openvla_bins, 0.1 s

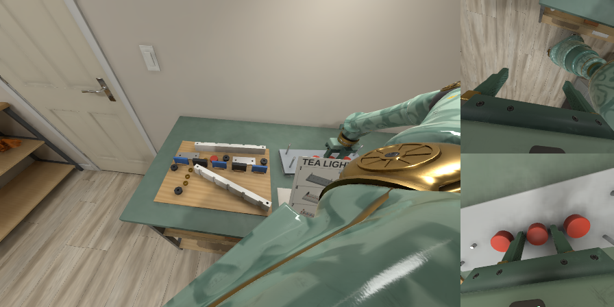R 479 29 728, 0 66 75, 100 2 -2, 52. L -417 186 198, 0 66 75, 99 9 -9, 110. Base. Head -37 49. Camera 1468, 0 -66 -75

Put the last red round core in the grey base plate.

128 128 128 128 128 128 120 128 128 128 128 128 128 255 128 128 128 128 128
